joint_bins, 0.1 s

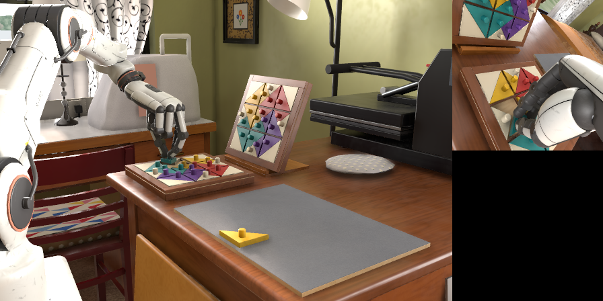R joints -62 47 56 -80 119 72, 501 494 64, 3 -13 -99, 65 -75 12, 0, tips 22 55 176, 34 73 178, 9 79 178, -14 61 79, -31 59 72. Torso joints 370. Camera 89 -664 371, 44 87 -24, 89 -45 0

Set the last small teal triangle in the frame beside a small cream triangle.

128 130 126 127 130 126 1 128 128 128 128 128 128 128 128 128 128 128 128 128 128 128 128
